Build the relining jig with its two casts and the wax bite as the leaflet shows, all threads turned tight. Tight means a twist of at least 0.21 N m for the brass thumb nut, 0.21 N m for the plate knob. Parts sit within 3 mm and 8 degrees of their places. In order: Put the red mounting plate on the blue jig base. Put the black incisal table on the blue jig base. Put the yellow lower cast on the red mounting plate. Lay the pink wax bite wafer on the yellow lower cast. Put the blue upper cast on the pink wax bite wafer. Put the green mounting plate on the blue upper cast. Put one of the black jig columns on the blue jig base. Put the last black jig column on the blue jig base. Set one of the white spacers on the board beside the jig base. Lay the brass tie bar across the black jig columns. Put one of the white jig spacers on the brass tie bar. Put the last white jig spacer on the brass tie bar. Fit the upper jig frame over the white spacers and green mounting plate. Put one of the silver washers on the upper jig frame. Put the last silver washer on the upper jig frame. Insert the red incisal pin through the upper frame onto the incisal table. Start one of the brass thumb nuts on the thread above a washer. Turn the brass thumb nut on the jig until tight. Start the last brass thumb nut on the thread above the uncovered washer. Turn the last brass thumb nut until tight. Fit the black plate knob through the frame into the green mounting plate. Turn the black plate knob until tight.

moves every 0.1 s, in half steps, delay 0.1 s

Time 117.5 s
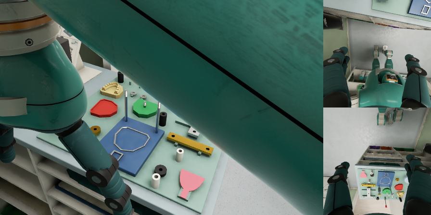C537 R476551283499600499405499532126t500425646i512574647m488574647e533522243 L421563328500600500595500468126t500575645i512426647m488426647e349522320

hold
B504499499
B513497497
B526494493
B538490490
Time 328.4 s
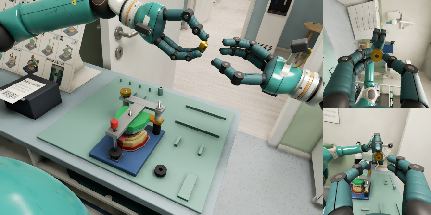C537 R536546360410488542543479588044t500469645i512530647m488531646e587594272 L523545368590521463514403479020t500520644i512482647m488484646e400556391

R507516491508500467500t500501500i500499500m500499500e500494515 L487516499456480550500
R507516491509498464500t500506499i500495499m500495499e499492518 L487516499453476554500t500491497m500507498
R507516491508498462500t500501500i500499500m500499500e502480514 L486516502453472554500t500489496i500513495m500508497
R507516491508496460500t500505499i500496499m500496499 L486516502455468553500t500488496i500514495m500509497
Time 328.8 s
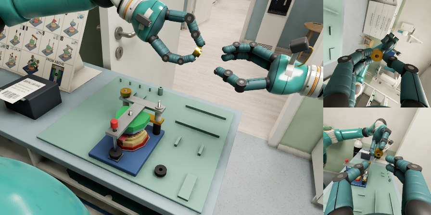C537 R537550358409506542537465586037t500473645i512526646m488527646e587593275 L520548368585540465547413513020t500520644i512482647m488485646e399544387

R506518489508494460500t500499501i500501501m500499501 L487518501458464551500t500489496i500512495m500508497
R506514489508494462500 L489516500460460551500t500488495i500514495m500509497
R507516491508492462500 L489518500460456551500t500492497i500510496m500505498
R507516491508490462500t500499500 L487518501462454550500
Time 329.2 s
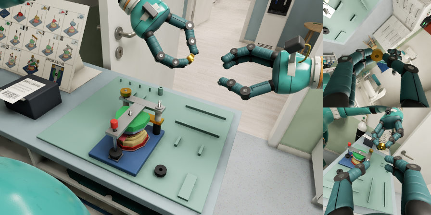C537 R539554356413530540522450584034t500475645i512525647m488525647e588587276 L517553368574560470565445552019t500520644i512483646m488485646e401533382

R505516491506490463500 L487518501466452548500t500491497
R504516490506488463500 L489518500469448547500i500510497e529450465
R504518490506486461500e500464504 L489518500473444545500e531462470
R506516489505486464500e500464504 L489518500475444545500t500490497e534480482
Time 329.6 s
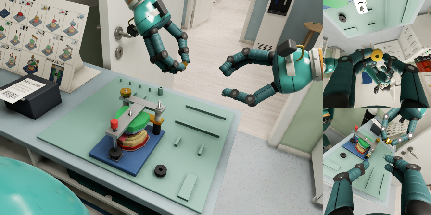C537 R540558354422551536500442582035t500474646i512526647m488525647e588581278 L514557368559577476553485584020t500521644i512483646m488485646e406523375

R505516491505484464500e497472510 L487520501477442544500t500491497e539492489
R505518491505484464500 L489518500481438542500e539494489
R504518490503482464500 L489520500484436541500e539498489
R504516490501482465500 L489520500489436537500e539500491
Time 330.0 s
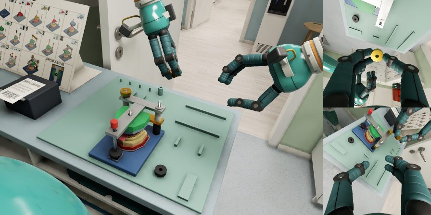C537 R542562351435569530475443578035t500474646i512526647m488525647e587574280 L511561369540590484512512598020t500521644i512482646m488485646e414520372

R503518492499480466500e497466508 L489524500492434538500t500490497i500511496e540500488
R503516492499480466500e498454496 L489526500495432536500t500488496i500512496m500507498e542498485
R504516490499478466500e498454494 L489534500499430535500t500487495i500513495m500508497e540500486
R504518490500478468500e495458498 L489544500502430532500t500486495i500514495m500509497e522502491
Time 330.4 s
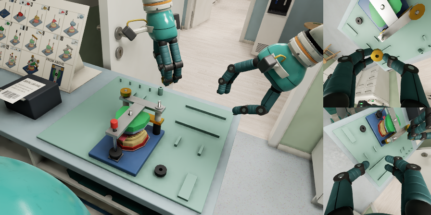C537 R543567349451584522450452572035t500474645i512526647m488525647e586567282 L508566369520598492461515591020t500520644i512482646m488485646e423520370

R505518491498478468500e494460500 L489546500504440526500e534496482
R503518492495476467500e493464503 L494538500504456520500t500489496i500512495m500507498
R503520490494476468500e491466506 L496522500505474511500t500492497i500510496m500505499
R503516490492476471500e490462506 L498506501
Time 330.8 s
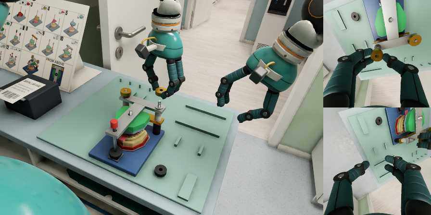C537 R545571347470594513429468562035t500474645i512526647m488525647e585559282 L506576369502600499424502565019t500520644i512483646m488485646e430520366

R503518490491476471500e490470508 Lt500491497
R503516492491476473500e489472511
R504516494493480477500e489474511
R502512495494484481500e491478506
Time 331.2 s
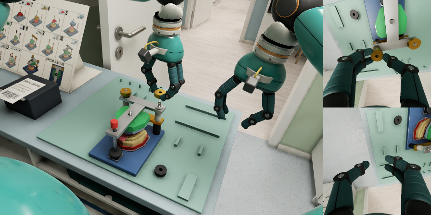C537 R546575345489599504414488549035t500474645i512526647m488525647e583552284 L505577369501600501421500562020t500521644i512483646m488485647e431519366

R500508496495490487500e493484505
hold
hold
hold
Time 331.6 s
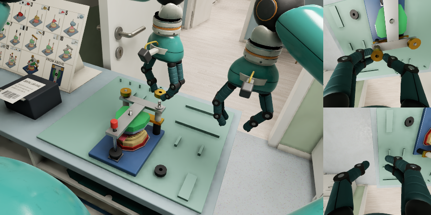C537 R546577344499600500409499542035t500474645i512526647m488525647e582548285 L505576369501600501422500562020t500521644i512483646m488485647e431519366

hold
hold
hold
L500502500
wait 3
L499504498502500499500
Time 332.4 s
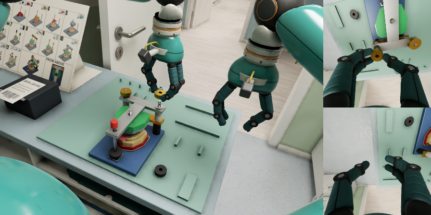C537 R546577344498600500410499543035t500474645i512526647m488525647e582548285 L506577369501600501422500562020t500521644i512483646m488485647e431519366

L499508498504500498500
L499512498504500498500
L499514498
L500516500
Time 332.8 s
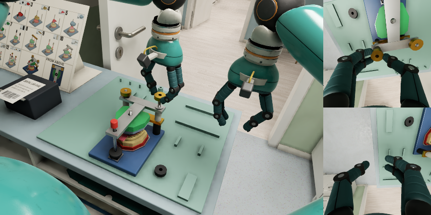C537 R546577344498600500410499543035t500474645i512526647m488525647e582548285 L505579369502600503422499562020t500521644i512483646m488485647e430519366

L500518500
L500516500
L500514500500502500500
L500508500500512500500
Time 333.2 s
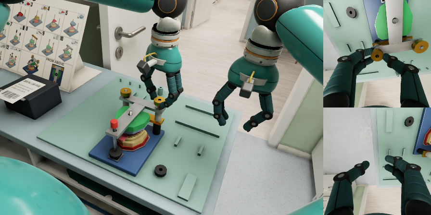C537 R546577344498600500410499543035t500474645i512526647m488525647e582548285 L505582369502600503422499562020t500521644i512483646m488485647e430520367

L500504500500528500500t500490497m500506498
L500504500500560500500t500488496i500512496m500507497
L500504500500590500500t500487495i500513496m500508497
L500504500500604500500t500486495i500513495
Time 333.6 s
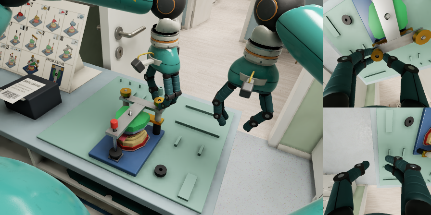C537 R546577344498600500410499543035t500474645i512526647m488525647e582548285 L506583369503600502445499583019t500520644i512483646m488485646e430522369

L499504498500608500500
L499504498501608502500m500508497e502524516
L499504498501608502500
L499504498500608500500
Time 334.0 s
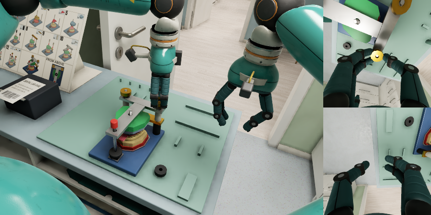C537 R546577344498600500410499543035t500474645i512526647m488525647e582548285 L506583369503600500519499598019t500520644i512483646m488485646e429527373

L499504498500608500500
L499502498500608500500
L499502498500610500500e510520509
L499504498500608500500
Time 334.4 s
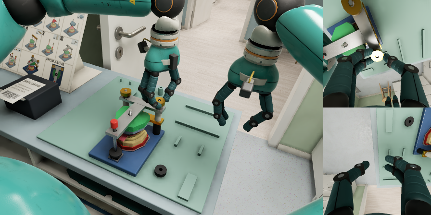C537 R546577344498600500410499543035t500474645i512526647m488525647e582548285 L506583368502600498583499556019t500520644i512483646m488485646e430533376

L499504498500608500500
L500504500500608500500
L498502501500608500500
L498502501500608500500e509518505
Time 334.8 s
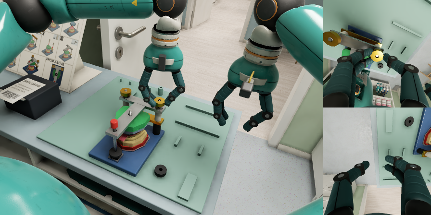C537 R546577344499600500410499543035t500474645i512526647m488525647e582548285 L505583368500600497598499480019t500520644i512483646m488485646e432537378

L500504500500608500500
L498504501500608500500t500488496i500512496m500507498
L498502501500608500500t500486495i500513496m500508498
L500504500500608500500e506500498
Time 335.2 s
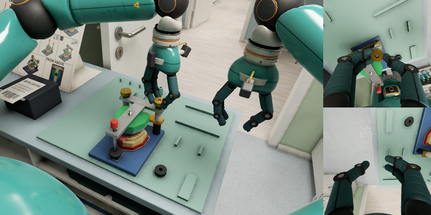C537 R546577344499600500410499543035t500474645i512526647m488525647e582548285 L505583368498600498555499416019t500520644i512483646m488485646e434541379

L500504500500608500500m500508497e500490496
L498502501500608500500
L498504501500608500500e499494498
L501504502500608500500
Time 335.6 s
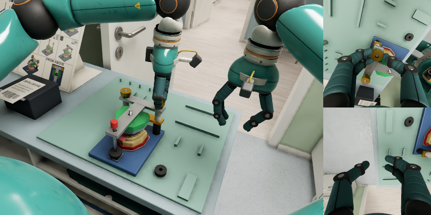C537 R546577344498600500410499543035t500474645i512526647m488525647e582548285 L505583369497600500479500402019t500520644i512483646m488485646e435541379

L500502500500606500500e503504501
L501504502500606500500
L501504502500604500500
L500502500500596500500
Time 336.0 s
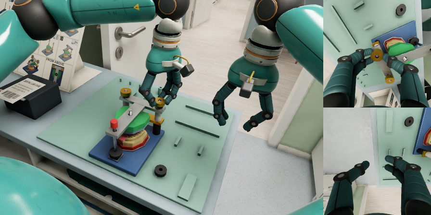C537 R546577344498600500410499543035t500474645i512526647m488525647e582548285 L505583369498600502416500445019t500520644i512483646m488485646e435542379

L500504500501582502500
L500504500501548502500
L500502500500518500500
hold
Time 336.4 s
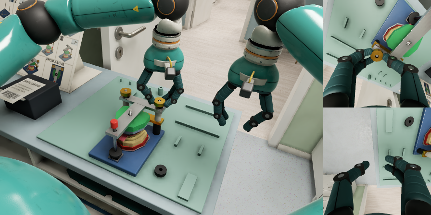C537 R546577344498600500410499543035t500474645i512526647m488525647e582548285 L505583369499600503400499490019t500520644i512483646m488485646e435545380

hold
Lt500490496i500510496m500506498
Lt500496499i500504499m500502499
L500504500500496500500t500501500i500499500m500499500
L500504500500492500500t500502500i500498500m500498500
L500502500500484500500t500503500i500497500m500497500
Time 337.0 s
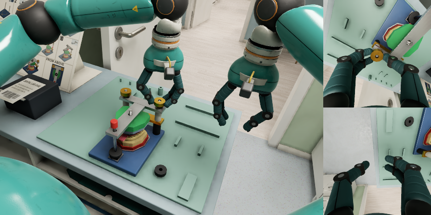C537 R546577344498600500410499543035t500474645i512526647m488525647e582548285 L505583369500600503401500490022t500521645i512481646m488484646e435545380

L500500500500472500500t500503500i500497500m500496500
L499500498500440500500i500497500e498484494
L499498498499412498500t500499500i500497500m500497500
L500498500499398498500t500500501m500495500
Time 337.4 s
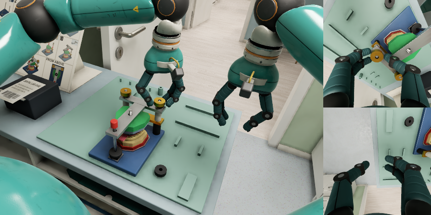C537 R546577344498600500410499543035t500474645i512526647m488525647e582548285 L505583369499600503409500458029t500524645i512478646m488480646e435543380

L500500500499396498500t500501501m500496500
L499500498499394498500i500499500
L499498498501394497500e495480493
L502498499502394499500
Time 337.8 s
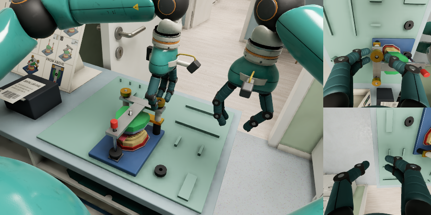C537 R546577344498600500410499543035t500474645i512526647m488525647e582548285 L505583369499600501464501407032t500525646i512476646m488476646e434541379

L502498499502394499500
L502500499502396499500
L500500500502396499500e495476489
L500500500502396499500
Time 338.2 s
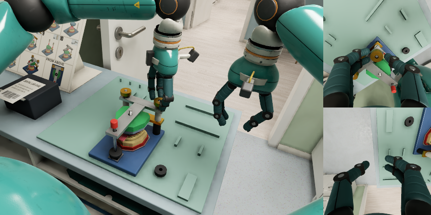C537 R546577344498600500410499543035t500474645i512526647m488525647e582548285 L505583368498600502540502408032t500525646i512476646m488476647e434537377

L500498500502396499500
L503500501502394499500
L501500502500394500500
L501500502500394500500e499478487
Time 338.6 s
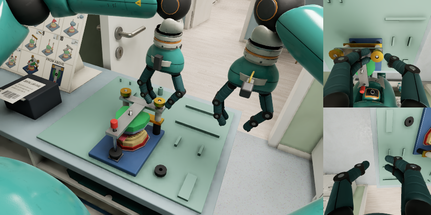C537 R546577344498600500410499543035t500474645i512526647m488525647e582548285 L505583369497600501593503462032t500525646i512476646m488476647e433532375

L501500502500394500500
L500500500500396500500
L500500500500396500500
L500500500500396500500
